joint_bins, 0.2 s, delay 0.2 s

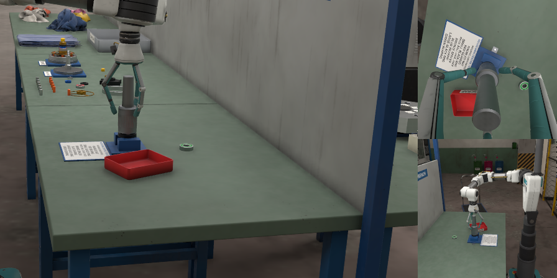R joints 85 27 -97 98 -96 82 -98, 459 -8 123, 0 0 -100, 99 -17 0, 64, tips 0 -38 199, 33 19 199, -33 19 199. Torso joints 418. Base. Camera -57 -1966 610, 36 89 -27, 93 -36 5

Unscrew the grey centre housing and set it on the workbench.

125 128 132 129 125 131 214 93 128 128 128 128 128 128 128 128 128 128 128 128 128
